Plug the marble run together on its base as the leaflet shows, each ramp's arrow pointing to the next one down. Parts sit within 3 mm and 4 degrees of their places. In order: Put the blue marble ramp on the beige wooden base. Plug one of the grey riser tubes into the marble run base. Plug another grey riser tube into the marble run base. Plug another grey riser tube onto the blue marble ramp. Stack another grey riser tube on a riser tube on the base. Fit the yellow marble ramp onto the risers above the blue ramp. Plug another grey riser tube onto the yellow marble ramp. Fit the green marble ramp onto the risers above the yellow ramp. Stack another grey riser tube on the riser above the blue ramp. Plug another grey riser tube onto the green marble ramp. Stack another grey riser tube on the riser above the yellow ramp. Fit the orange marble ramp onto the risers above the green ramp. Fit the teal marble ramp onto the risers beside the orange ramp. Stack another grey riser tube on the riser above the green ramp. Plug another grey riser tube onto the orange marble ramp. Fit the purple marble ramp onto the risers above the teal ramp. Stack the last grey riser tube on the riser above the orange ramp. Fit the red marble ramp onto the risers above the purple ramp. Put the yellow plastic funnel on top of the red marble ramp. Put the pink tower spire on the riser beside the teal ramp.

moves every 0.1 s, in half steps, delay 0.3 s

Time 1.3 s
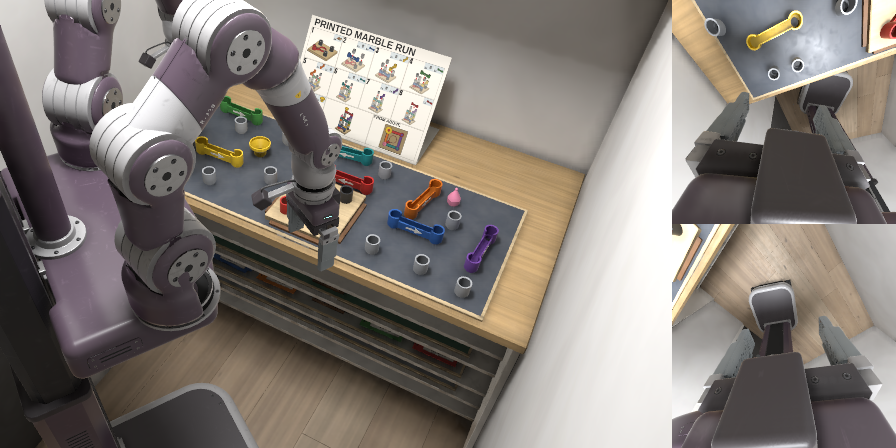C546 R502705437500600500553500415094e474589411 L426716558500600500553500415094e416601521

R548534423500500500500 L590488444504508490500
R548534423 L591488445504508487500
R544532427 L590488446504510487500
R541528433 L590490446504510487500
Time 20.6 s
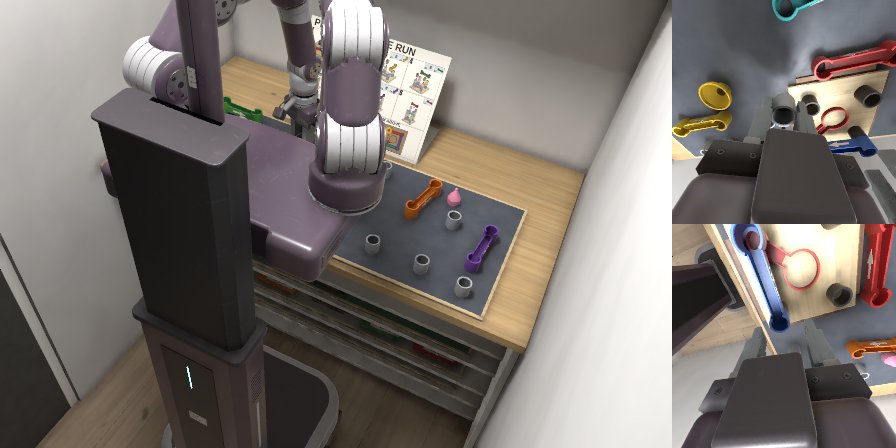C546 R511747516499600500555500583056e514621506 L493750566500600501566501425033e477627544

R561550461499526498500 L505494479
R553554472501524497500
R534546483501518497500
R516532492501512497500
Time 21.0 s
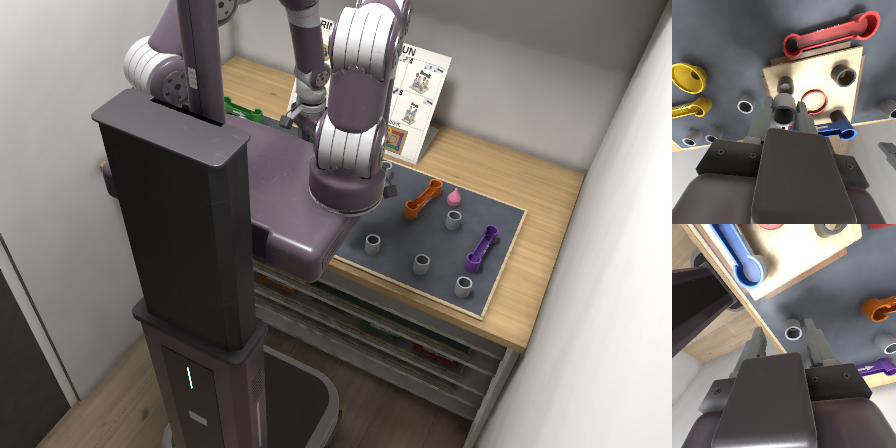C546 R529751505499600500571501571056e529625497 L498746552500600500565500424033e481622536

R505516497
hold
R499498498499500498500
R499498498
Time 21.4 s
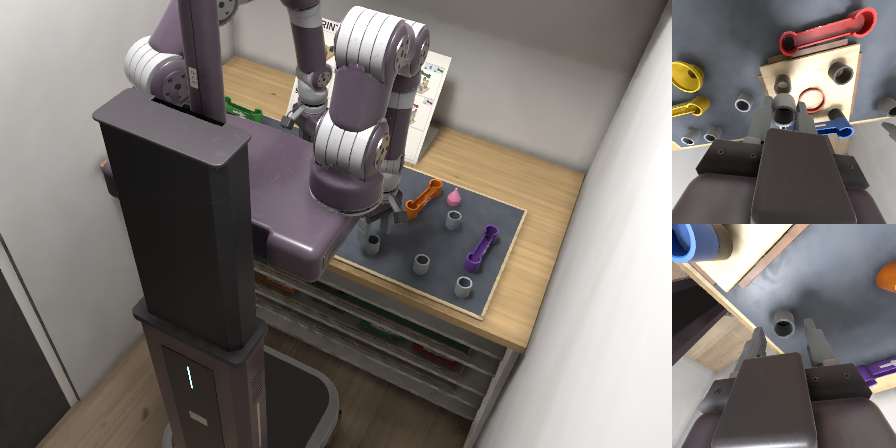C546 R539763499499600500581501558056e536636493 L499745550500600500565500424033e481622535

hold
hold
hold
hold
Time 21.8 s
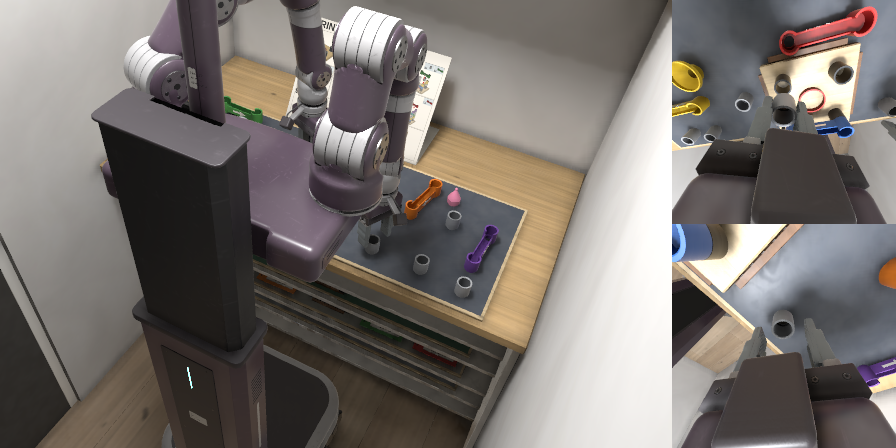C546 R539763499500600500582500558056e535637491 L498745550500600500565500424033e481622535

hold
R496508497 L497522499
R496516496 L496544500
R496522496 L496548500
R499522498 L498542501
R498518496 L498532501
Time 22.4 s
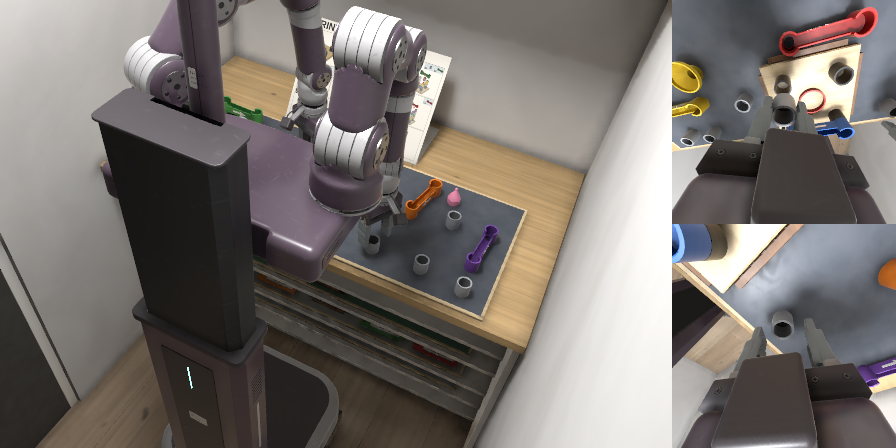C546 R539764499500600500582500558056e535638491 L498747550500600500565500424033e482624536

R496512497502500499460 L497522499
R497504499502500499460 L496516497
R499500498500500500460 L499512498
R499500498500500500490
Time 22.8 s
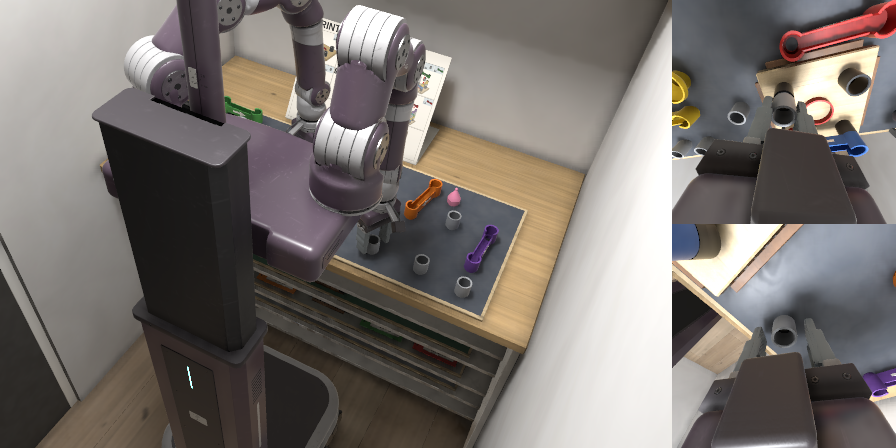C546 R539769499499600500582501558056e535642492 L498757551500600500565500424033e484632538

R499500498500500500490
R500498500499500498490
hold
hold
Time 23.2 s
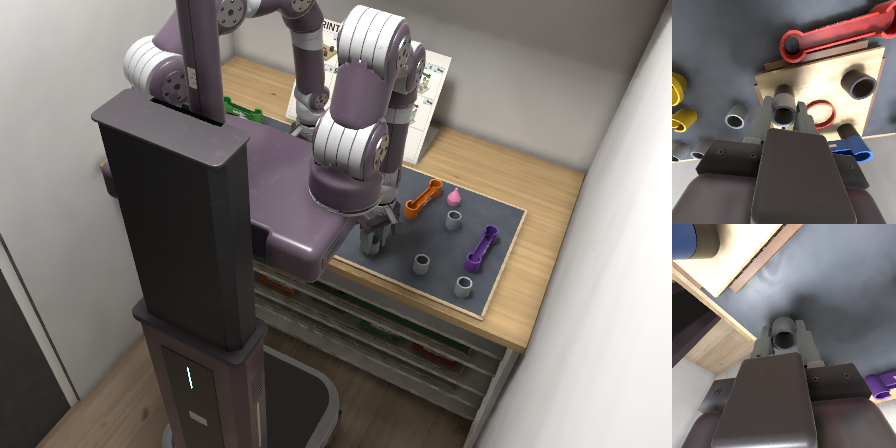C546 R538770499499600500582501558033e535643492 L498759551500600500565500424033e485634539

R497498499
hold
hold
hold
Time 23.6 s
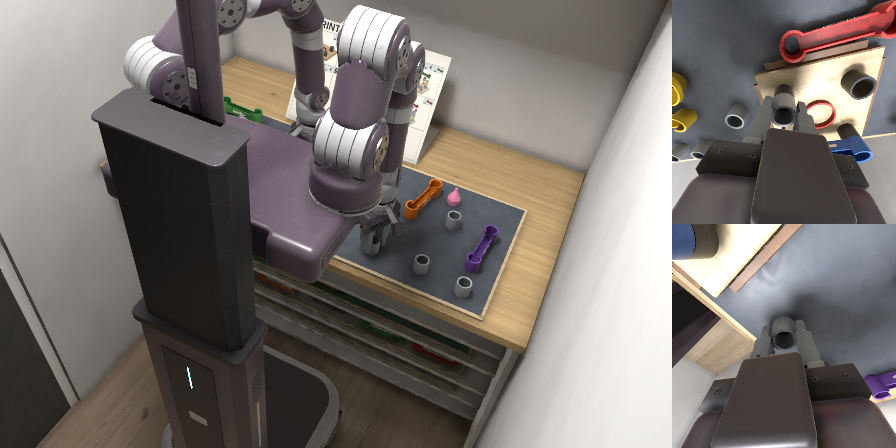C546 R539770499499600500582501558033e535643492 L498759551500600500565500424033e485634539

R499472498 L499504498500500500520
R497446504 L499502498
R493440530 L499498498
R486444558 L497490499499500498503
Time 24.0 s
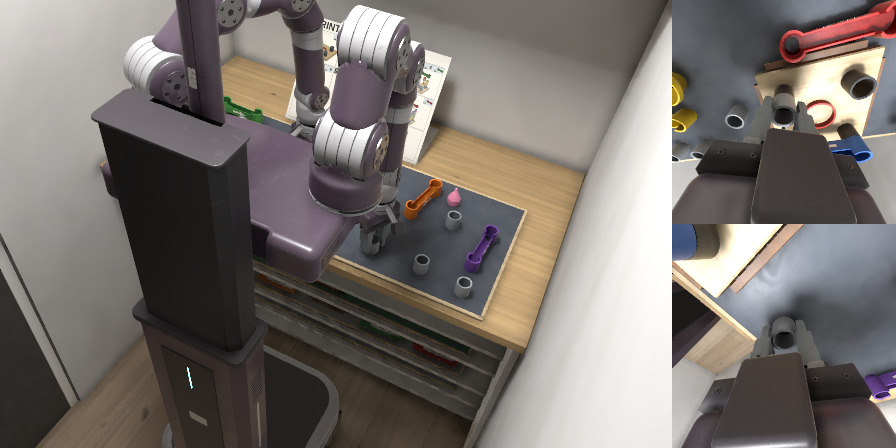C546 R538769499499600500582501558033e535643492 L498759551500600500565500424035e485634539

R475454577 L498468501
R467466586 L494450501500500500500
R460470587 L464452500
R456470582 L432468498500502500500
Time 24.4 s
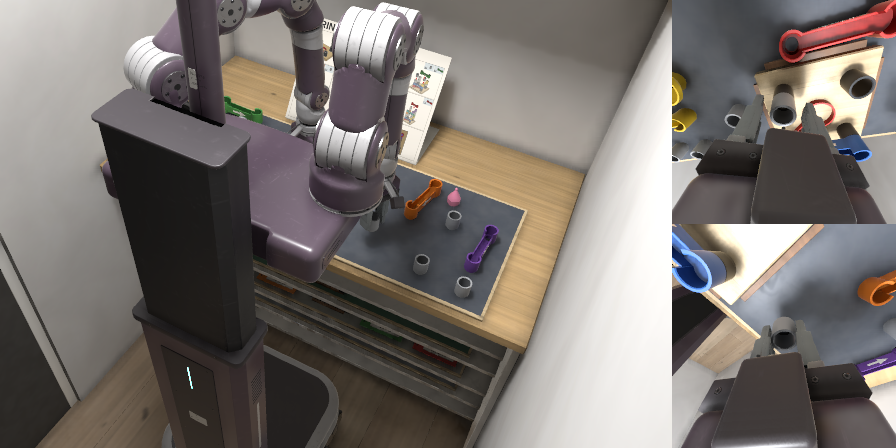C546 R537756508500600500582500558033e533631496 L498758551500600500565500424056e485634539

R456470578 L411490500
R459472571 L401510502501502502500
R469478555e478490522 L398518501501504502500e439514530
R479484539 L400520500e435516535
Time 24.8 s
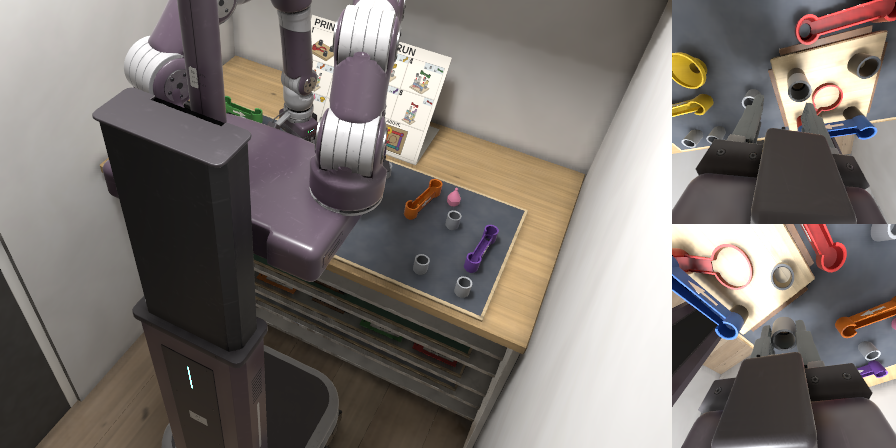C546 R530750525500600499582500558033e526625511 L491750551500600500564500423056e479625539

R489492519e494498505 L401518502500502500500e435518544
L400518500
L401520498501504502500
L402518500
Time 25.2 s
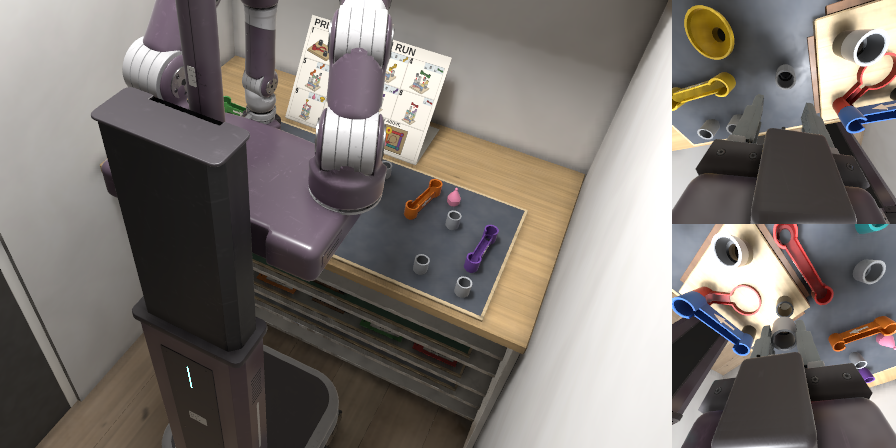C546 R523745538500600499582500558033e521622515 L466754552501600500562499422056e466626546

L405518502501502502500
L415518500501502502500
L444522499
L473524500
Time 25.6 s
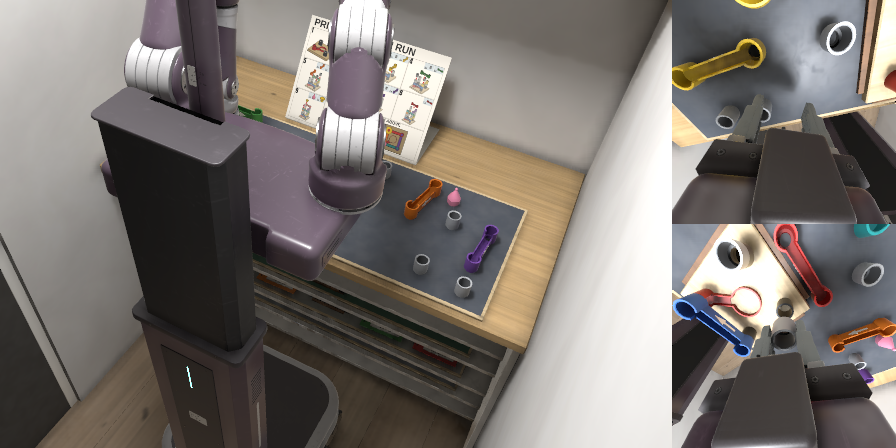C546 R523745538500600500582500558033e520622514 L447758552501600500561499421056e448630555

L489516496
hold
L501498497
hold
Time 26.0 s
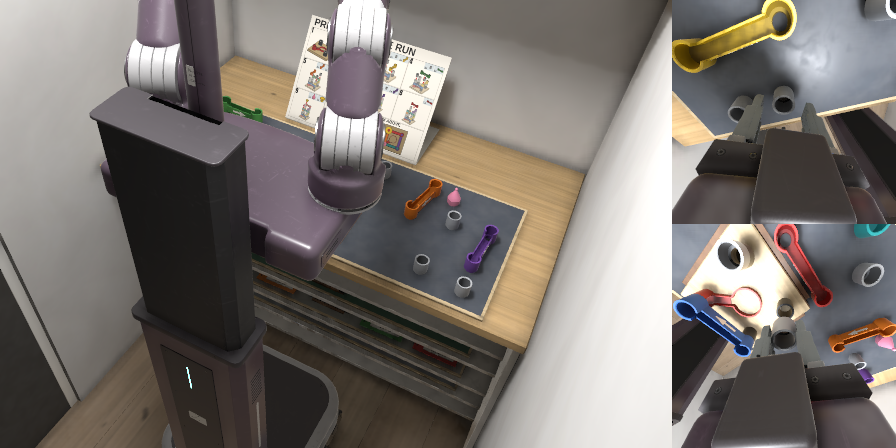C546 R522745538500600500582500558033e520622514 L434763553501600500560499420056e434636559

hold
hold
hold
hold
hold
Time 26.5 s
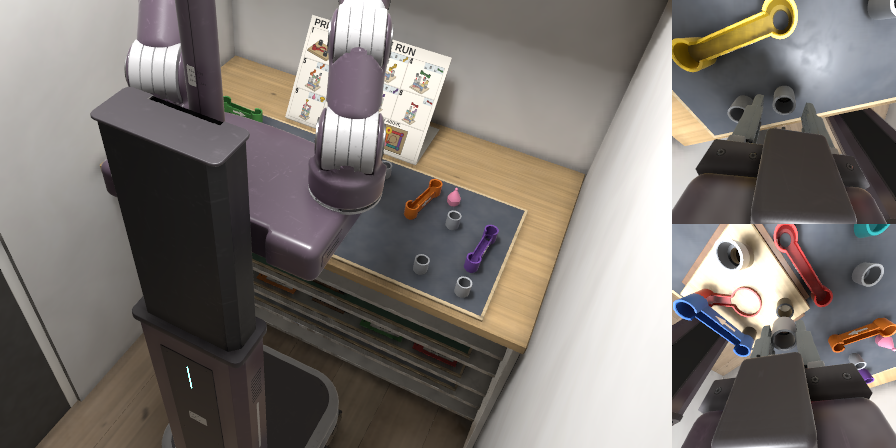C546 R523745538500600500582500558033e520622514 L434763553500600500560500420056e434636559

hold
hold
R504498498
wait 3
R501520497 L499508498
R503542496 L499516498500502500500
R504548498 L501520497
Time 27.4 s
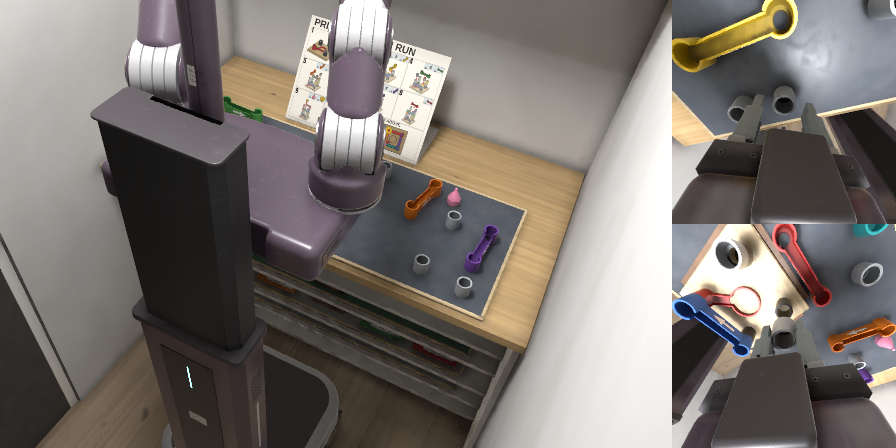C546 R523745538500600500582500558033e521622514 L434763553500600500560500420056e434637559

R502542499 L501522497
R501532497 L501518497
R500522496 L501512497500500500460
R501514497 L499504498503500501460
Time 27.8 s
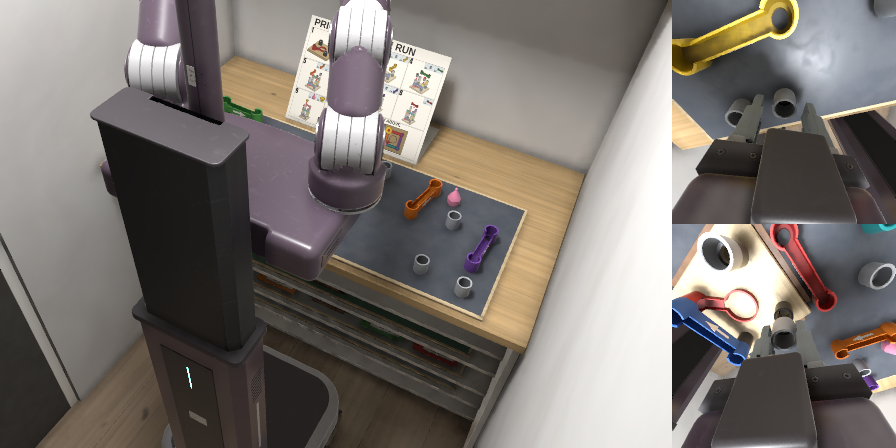C546 R523753538500600499582501558033e521629517 L434767552500600500559500419056e434640559

R501514497 L501500497503500501460
L501498497500500500490
L502498499500500500490
L502498499500500500490
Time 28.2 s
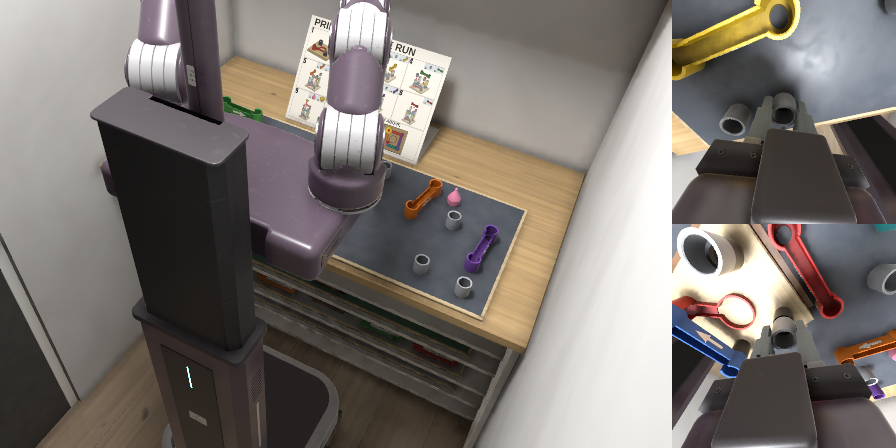C546 R523758538500600500582500558033e521634519 L434770553500600500559500419032e434643560

hold
hold
hold
R502502499500500500520 L499474498
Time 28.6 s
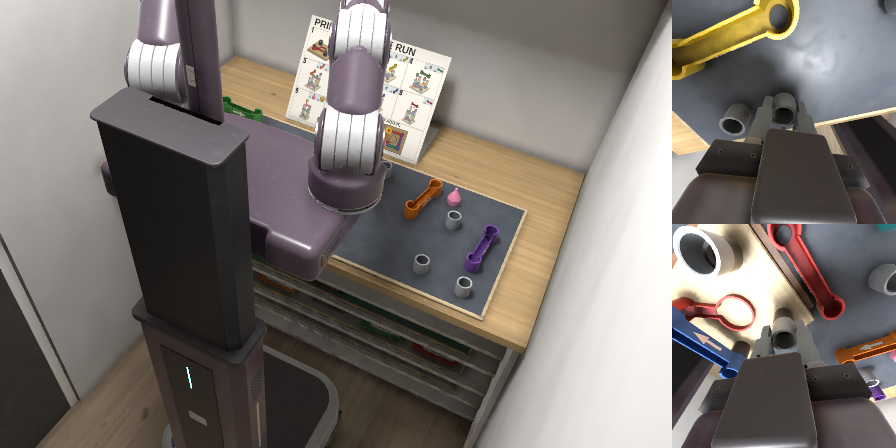C546 R523759538500600500582500558033e521635519 L434770552500600501559500419032e434643560

L505448497
R501500497 L529436495
R501490497500500500503 L554436491
R504470498 L573448486500504500500
R508454503 L585462482
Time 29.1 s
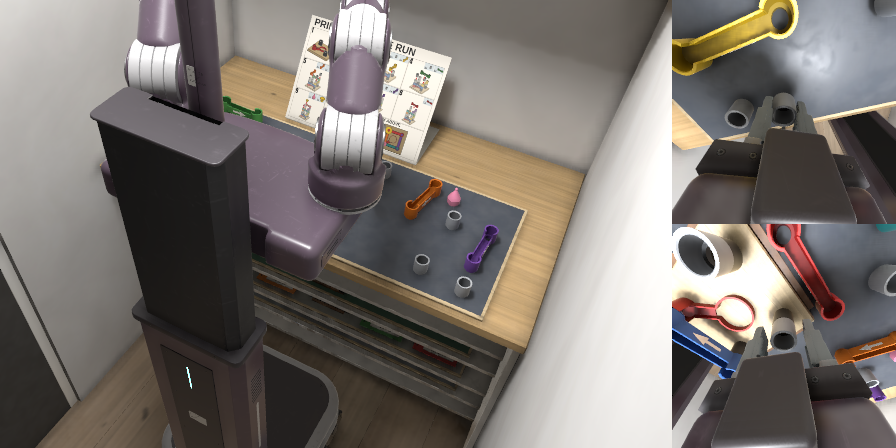C546 R523760538500600500582500558053e521635519 L434765553500600501559500419032e435638559

R527462527500496500500 L590466478499504498500
R551478553500494500500 L590464469499504498500
R563496565500492500500 L584466458499506498500
R564510566500492500500 L578466450
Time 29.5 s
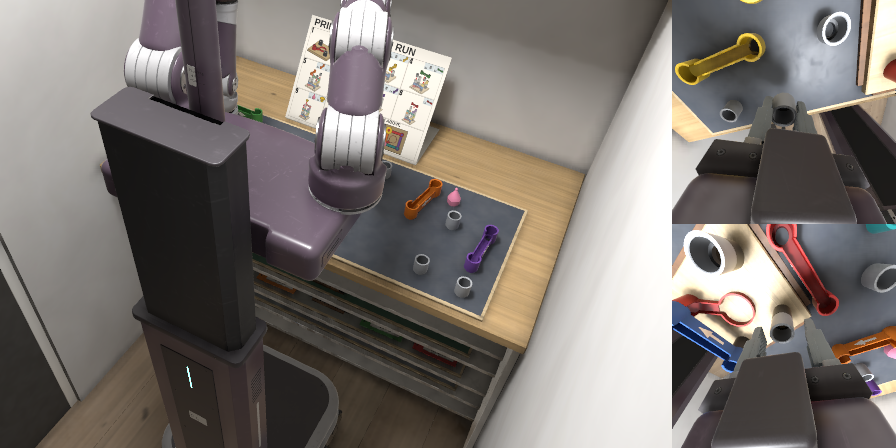C546 R524754539500600500582500558056e522630518 L449753550499600501558501418032e451626552

R563522565502492499500 L573466444499504498500
R560528562502490499500 L567466438497504499500
R556528559502492499500 L562468440496504497500
R548528552502494499500 L557470447497504499500
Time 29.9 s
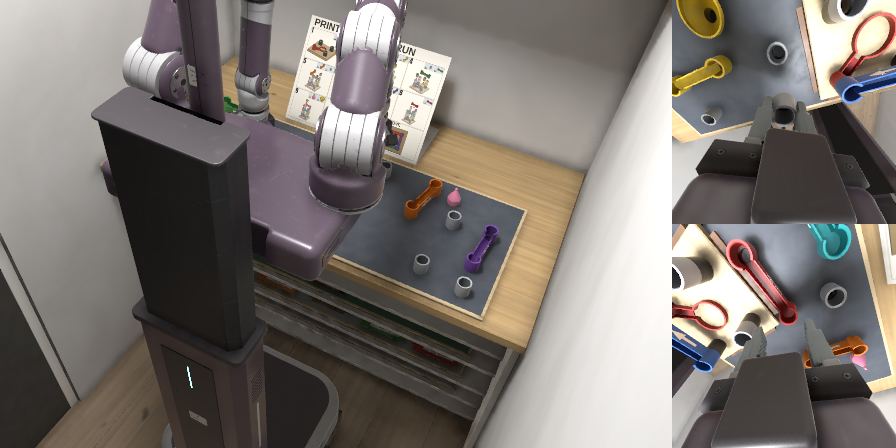C546 R537753552499600499578501562056e530634520 L467746542499600501555502417032e468619540

R532528533502494499500 L543476461499504498500
R515528517 L530484474
R504516504503498496500 L516490488
Le513496500
